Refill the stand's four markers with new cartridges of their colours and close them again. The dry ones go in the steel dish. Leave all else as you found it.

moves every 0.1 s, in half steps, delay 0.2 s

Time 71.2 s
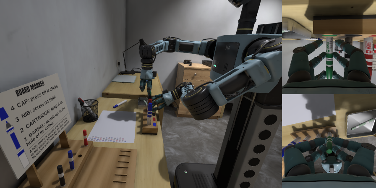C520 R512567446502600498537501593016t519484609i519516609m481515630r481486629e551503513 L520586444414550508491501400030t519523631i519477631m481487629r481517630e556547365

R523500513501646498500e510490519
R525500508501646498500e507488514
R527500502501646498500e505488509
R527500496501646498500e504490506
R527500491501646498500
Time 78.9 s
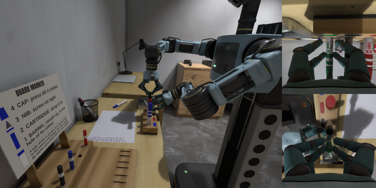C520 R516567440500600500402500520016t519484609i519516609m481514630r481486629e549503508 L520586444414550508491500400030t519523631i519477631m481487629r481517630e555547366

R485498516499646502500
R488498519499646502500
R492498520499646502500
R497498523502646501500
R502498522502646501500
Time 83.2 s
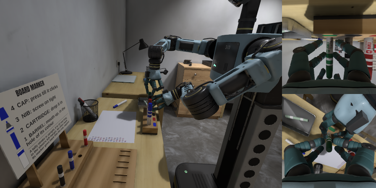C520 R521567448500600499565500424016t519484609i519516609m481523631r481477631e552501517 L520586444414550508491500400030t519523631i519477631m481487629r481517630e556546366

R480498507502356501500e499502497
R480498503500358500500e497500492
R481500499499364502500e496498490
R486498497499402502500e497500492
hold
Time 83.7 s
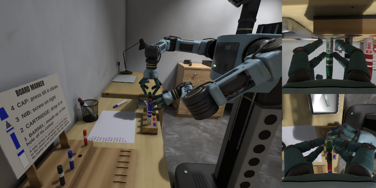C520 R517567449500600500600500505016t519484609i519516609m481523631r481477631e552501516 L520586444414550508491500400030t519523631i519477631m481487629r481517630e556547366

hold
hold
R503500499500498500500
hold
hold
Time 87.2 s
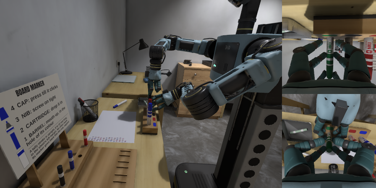C520 R522567445499600501509501400016t519484609i519516609m481515629r481486630e551499514 L520586444414550509490500400030t519523631i519477631m481488628r481518631e555546365

R503498499500498500500 L503498499500500500500
hold
R502498501
hold
hold
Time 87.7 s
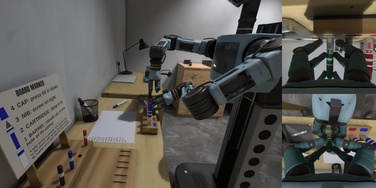C520 R522567445499600500503500400016t519484609i519516609m481515629r481486630e551499514 L521586444414550509490500401030t519523631i519477631m481488628r481518631e555546365

Rm500508500r500491500
Rm500508499r500492499
Rr500493498
Rm500508499r500492499
Rm500503501r500497501
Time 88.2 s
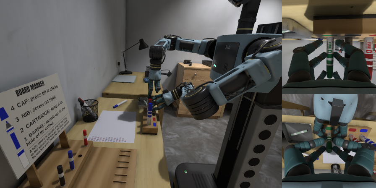C520 R522567445499600500505500400016t519484609i519516609m481519629r481482629e551499514 L521586444414550509490500401030t519523631i519477631m481488628r481518631e555546365

Rm500500502r500499502
Rr500501502
Rm500498502r500501502
hold
hold
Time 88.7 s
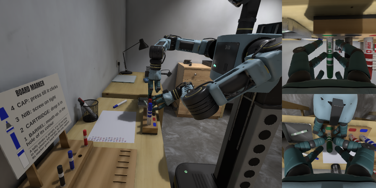C520 R522567445499600500505500400016t519484609i519516609m481523630r481477630e551499514 L521586444414550509490500401030t519523631i519477631m481488628r481518631e555546365

Lm500493499r500507500
Lm500494498r500510499
Lm500494498
Lm500491500r500506500
Lm500493503r500499501
Lm500497503r500496501
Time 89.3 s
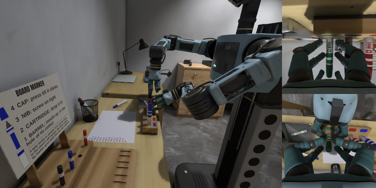C520 R522567445499600500505500400016t519484609i519516609m481522631r481477631e551499514 L521586444414550509490500401030t519523631i519477631m481482626r481526630e555546365

Lm500500503
Lm500500502
hold
Lm500500501
hold
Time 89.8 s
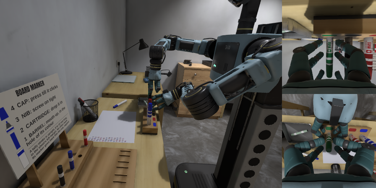C520 R522567445499600500505500400016t519484609i519516609m481522631r481477631e551499514 L521586444414550509490500401030t519523631i519477631m481477631r481523631e555546365

hold
R503488499 L512500498
R503478499 L525500497
R501466496 L536498495
R500460489500504500500 L541496488
R497462469500506500500 L538490470
R497468449501508498500 L531484450
R499478437501508498500 L519482436
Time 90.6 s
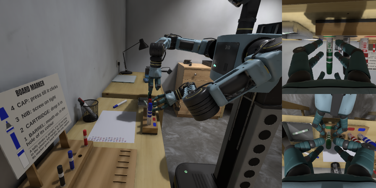C520 R522562444499600500504500400016t519484609i519516609m481522631r481477631e551497513 L526586443414550509490500401030t519523631i519477631m481478631r481523631e557548364

R501486438500508500500 L510484433
R502494451498508499500 L503490445
R503496467 L500494463
L501496481
R503500493 Le496492494
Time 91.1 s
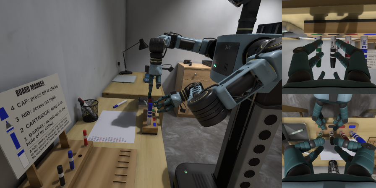C520 R521558433500600501498501400016t519484609i519516609m481522631r481477631e548496503 L529583432414550509490501401030t519523631i519477631m481478631r481523631e557546353

L501498498
hold
hold
hold
hold
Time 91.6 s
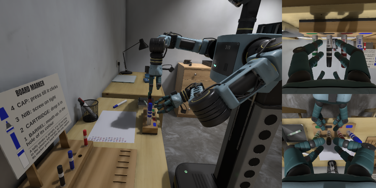C520 R522559431500600500497500400016t519484609i519516609m481522631r481477631e548496503 L529583430414550509490500401030t519523631i519477631m481478631r481523631e557545352

R502508501500502500500 L493504501
R502520501 L481508503
R502534501 L465514506
R500542500499502502500 L455516506
R502540501 L460514503
R502530501 L471510503
R502516501
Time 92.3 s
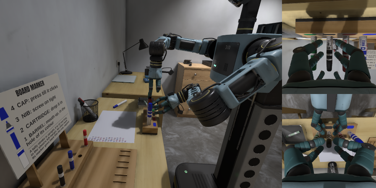C520 R521563431500600500496500400016t519484609i519516609m481522631r481477631e548498502 L524585431414550509490500400030t519523631i519477631m481478631r481523631e557544353

R502506501 L495502502
hold
hold
hold
Rm500492500r500508500
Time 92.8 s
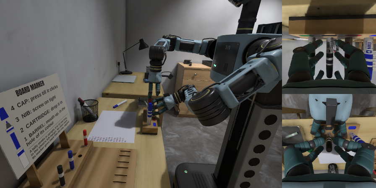C520 R521567431500600500496500400016t519484609i519516609m481522631r481477631e548500503 L520586431414550509490500401030t519523631i519477631m481478631r481523631e556544353

Rm500484495r500516495
Rm500484495r500516495
Rm500484494r500516494
Rm500485493r500515493
hold
hold
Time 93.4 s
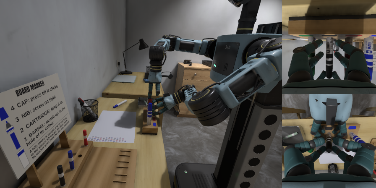C520 R521567432500600500496500400016t519484609i519516609m481514630r481485630e548500503 L520586431414550509490500401030t519523631i519477631m481478631r481523631e556544353

Rr500515494
hold
Rm500485494
hold
hold
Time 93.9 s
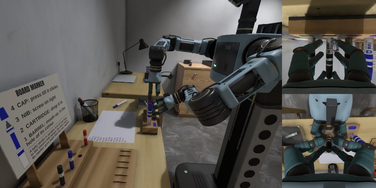C520 R521567431500600500496500400016t519484609i519516609m481514630r481485630e548500503 L520586431414550509490500401030t519523631i519477631m481478631r481523631e556544353

Lm500509500r500492501
Lm500516495r500484495
Lm500516495r500484495
Lm500515494r500484494
Lm500515493r500485494
hold
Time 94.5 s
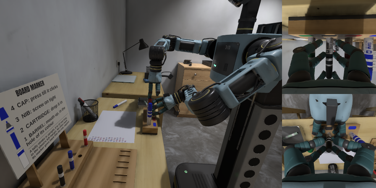C520 R521567431500600500496500400016t519484609i519516609m481514630r481485630e548500503 L520586431414550509490500401030t519523631i519477631m481486630r481516630e556544353

Lr500485494
L503498499
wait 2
R503500503502482501500
R502500505502464501500
R501498509500450500500
R501498509500446500500
R501498509500446500500
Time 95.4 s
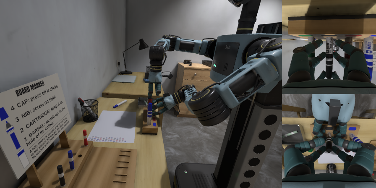C520 R521567432500600500507500400016t519484609i519516609m481514630r481485630e548500503 L520586431414550509490500401030t519523631i519477631m481486629r481516630e556544352

R499500508500446500500
R499500508500444500500
R497500507500444500500
R497500507500444500500
R496500509500440500500
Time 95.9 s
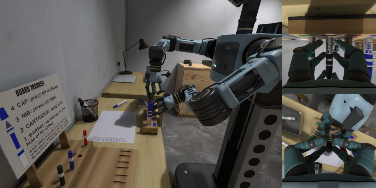C520 R521567434500600500540500409016t519484609i519516609m481514630r481486630e548501504 L520586431414550509490500400030t519523631i519477631m481486629r481516630e556544352

R494498510500416500500
R488498513500388500500
R483498510499366502500e500498500
R480500507499356502500e499500497
R480498503499352502500
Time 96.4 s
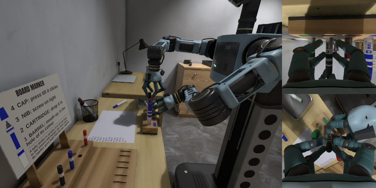C520 R520567435500600500581499441016t519484609i519516609m481514630r481486630e548502506 L520586431414550509490500400030t519523631i519477631m481486629r481516630e556544352

R479498498501352503500
R479498494501352503500
R481500488499352502500
R484500485500352500500
R488500482500352500500
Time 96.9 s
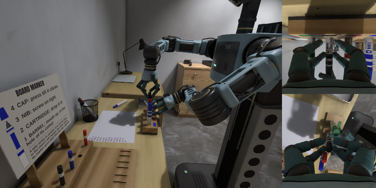C520 R514567436500600500588500548016t519484609i519516609m481514630r481486630e548502504 L520586431414550509490500400030t519523631i519477631m481486629r481516630e556544352

R491498479499352502500
R496498477499352502500
R501498477499352502500
R507498477499352502500
R511498478499352502500
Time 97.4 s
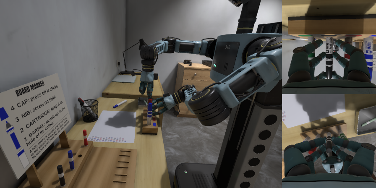C520 R512567432501600500513499599016t519484609i519516609m481514630r481486630e547504500 L520586431414550509490500400030t519523631i519477631m481486629r481516630e556544352

R516500483500352500500
R519500484500352500500
R522500487500352500500
R525498493500352500500
R525498497500352500500
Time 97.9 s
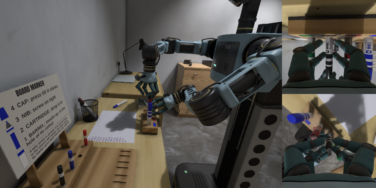C520 R514567428500600501415499552016t519484609i519516609m481514630r481485630e546505496 L520586431414550509490500401030t519523631i519477631m481486629r481516630e556544352

R525498501500352500500
R523500507500352500500
R522500511501352498500
R518500514501360498500
R513498512501400498500
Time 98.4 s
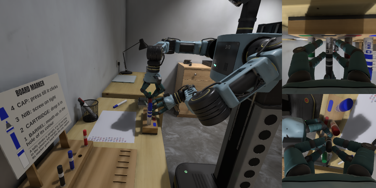C520 R519567428499600500412499452016t519484609i519516609m481514630r481485630e547505499 L520586431414550509490500401030t519523631i519477631m481486629r481516630e556544352

R508498507500444500500
hold
hold
hold
hold
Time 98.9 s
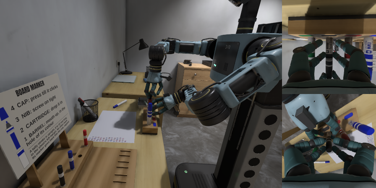C520 R521567429499600500450500413016t519484609i519516609m481514630r481486630e547505501 L520586431414550509490500401030t519523631i519477631m481486629r481516630e556544352

Rm500509499r500491499
Rm500507498r500493498
hold
Rm500508500r500492500
Rm500504502r500496502
Rm500502503r500499503
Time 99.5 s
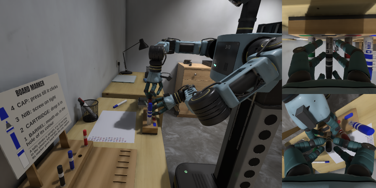C520 R521567429499600500450500413016t519484609i519516609m481521628r481479628e547505501 L520586431414550509490500401030t519523631i519477631m481486629r481516630e556544352

Rm500499502
hold
hold
R499500493500546500500e498494488
R494498489500592500500
R489498485500630500500
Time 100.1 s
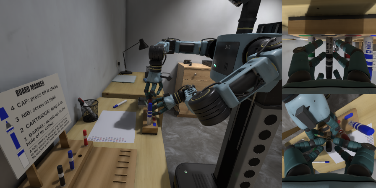C520 R521567429499600500450500413016t519484609i519516609m481523631r481477631e547505501 L520586431414550509490500401030t519523631i519477631m481486629r481516630e556544352

R484498487500642500500
R482498491498644499500
R482498497498646499500
R481498503498646499500
R480498507500646500500
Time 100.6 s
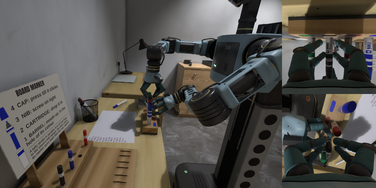C520 R518567427500600501401500485016t519484609i519516609m481523631r481477631e546504497 L520586431414550509490500401030t519523631i519477631m481486629r481516630e556544352

R480498512500646500500
R483498515502646501500
R488498519501646503500
R492498520502646501500
R497500523502646501500e504488517
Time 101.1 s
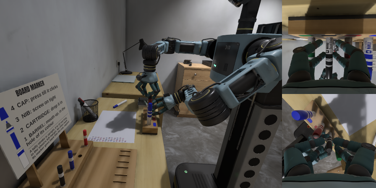C520 R513566429501600500437501577016t519484609i519516609m481523631r481477631e546504497 L520586431414550509490500401030t519523631i519477631m481486629r481516630e556544352

R501500524500646500500e503492519
R506498524500646500500e504490521
R510498523500646500500
R513498520500646500500
R519500518500646500500
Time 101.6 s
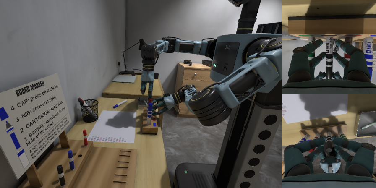C520 R513566433500600500534500594016t519484609i519516609m481523631r481477631e547503502 L520586431414550509490500401030t519523631i519477631m481486629r481516630e556544352

R521498513501646498500
R525498508501646498500
R525498503501646498500
R526500500501646498500
R524500494501646498500
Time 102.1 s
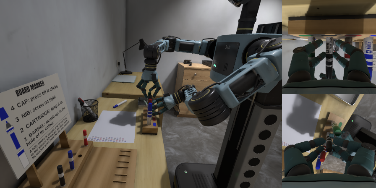C520 R516566436500600500596500529016t519484609i519516609m481523631r481477631e548502505 L520586431414550509490500401030t519523631i519477631m481486629r481516630e556544352

R523500490501646498500
R520498487501646498500e498486488
R517498483501646498500e497488486
R513498479500646500500
R509498478500638500500
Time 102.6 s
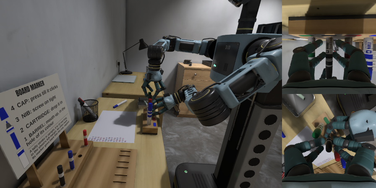C520 R520566435500600500574500433016t519484609i519516609m481523631r481477631e548501505 L520586431414550509490500401030t519523631i519477631m481486629r481516630e556544352

R506500485500600500500
R504500491500556500500
hold
hold
hold
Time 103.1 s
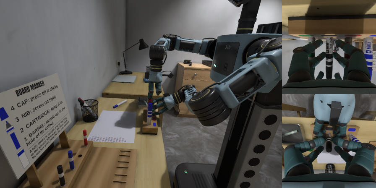C520 R522566431500600500499500400016t519484609i519516609m481523631r481477631e548499502 L520586431414550509490500401030t519523631i519477631m481486629r481516630e556544352

hold
Rm500492501r500508501
Rm500484495r500516495
Rm500484495r500516495
Rm500484494r500516494
R502498501m500485493r500515493
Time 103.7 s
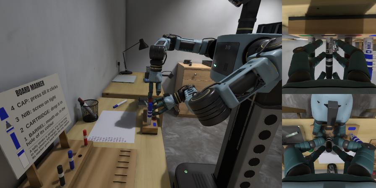C520 R522566431500600500498500400016t519484609i519516609m481515630r481485630e548499502 L520586431414550509490500401030t519523631i519477631m481486629r481516630e556544352

hold
hold
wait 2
R501498509500454500500
R500498515500408500500
R496498520502370501500
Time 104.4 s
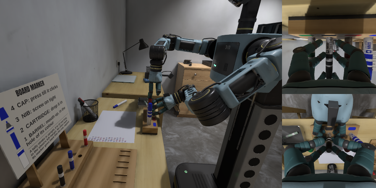C520 R522566431500600500498500400016t519484609i519516609m481514629r481485630e548499503 L520586431414550509490500401030t519523631i519477631m481486629r481516630e556544352

R492498520502358501500
R486498518502354501500
R483498515502354501500
R480498512502354501500
R480498507502354501500
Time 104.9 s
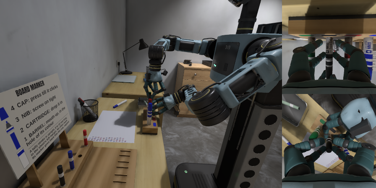C520 R520566435500600501577500436016t519484609i519516609m481514629r481485630e548501505 L520586431414550509490500401030t519523631i519477631m481486629r481516630e556544352

R480498503502354501500
R479496498502354501500
R480498492499354502500e496502488
R481498488499354502500e496498483
R485498483499354502500
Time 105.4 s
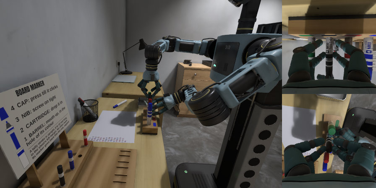C520 R516566436499600502594500533016t519484609i519516609m481514629r481485630e548502504 L520586431414550509490500401030t519523631i519477631m481486629r481516630e556544352

R488498480501354503500
R492496477502354501500
R496496477500354500500
R503498477500354500500
R507498477499354502500
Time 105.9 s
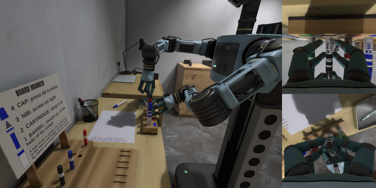C520 R512566433498600501530500595016t519484609i519516609m481514629r481485630e547502501 L520586431414550509490500401030t519523631i519477631m481486629r481516630e556544352

R513498479499354502500
R516498481500354500500
R519498484500354500500
R520498488500354500500
R523498492500354500500
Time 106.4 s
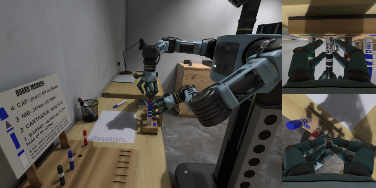C520 R514566428499600499433500575016t519484609i519516609m481514629r481485630e546504498 L520586431414550509490500401030t519523631i519477631m481486629r481516630e556544352

R524498499500354500500
R525498503500354500500
R525498508500354500500e502498512
R523498511502354501500e502498512
R520498514502360501500e503496514
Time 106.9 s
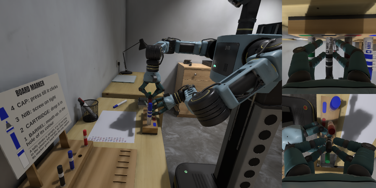C520 R518566427500600499402499481016t519484609i519516609m481514629r481485630e546505498 L520586431414550509490500401030t519523631i519477631m481486629r481516630e556544352

R514498512502398501500
R508498507501444498500
hold
hold
hold
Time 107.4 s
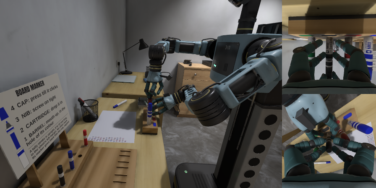C520 R521566429501600499450500414016t519484609i519516609m481514629r481485630e547504501 L520586431414550509490500401030t519523631i519477631m481486629r481516630e556544352

hold
Rm500509499r500491499
Rm500507498r500492499
hold
Rm500508500r500493500
Rm500504502r500498501
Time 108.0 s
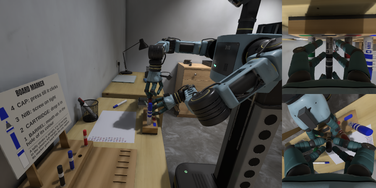C520 R521566429501600499450500413016t519484609i519516609m481518628r481481629e547504501 L520586431414550509490500401030t519523631i519477631m481486629r481516630e556544352

Rm500502503r500500502
hold
Rm500499502
Rm500499501
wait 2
R498500495500544500500
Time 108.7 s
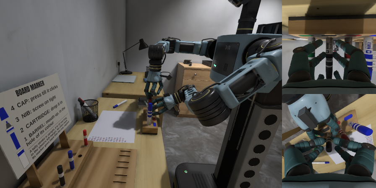C520 R521566429501600499450500413016t519484609i519516609m481523631r481477631e547504501 L520586431414550509490500401030t519523631i519477631m481486629r481516630e556544352

R492500488501590503500
R486500486501628503500
R483498489501642503500
R481498493500644500500
R480498496500644500500
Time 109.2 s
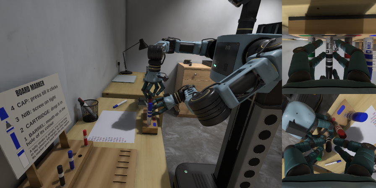C520 R519566428500600500416500446016t519484609i519516609m481523631r481477631e547504499 L520586431414550509490500401030t519523631i519477631m481486629r481516630e556544352

R480500503500644500500
R481500505500644500500
R481498510499644502500
R483498515499646502500e500494504
R486498518499646502500e501488507
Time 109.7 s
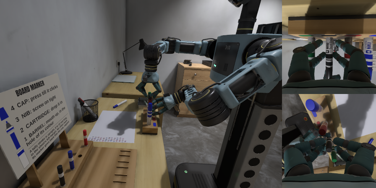C520 R515566427500600500410500543016t519484609i519516609m481523631r481477631e546504497 L520586431414550509490500401030t519523631i519477631m481486629r481516630e556544352

R492498520500638500500e503490510 Le497496501
R496498516500598500500
R499498508500554500500
hold
hold
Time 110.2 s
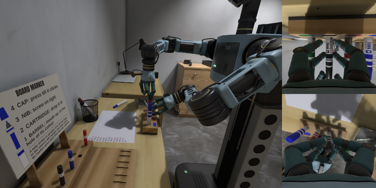C520 R512566431500600500479500598016t519484609i519516609m481523631r481477631e547503499 L520586431414550509490500401030t519523631i519477631m481486629r481516630e556544352

hold
R502498501500500500500
Rm500491501r500509500
Rm500484495r500516495
Rm500484495r500516495
Rm500484494r500515494
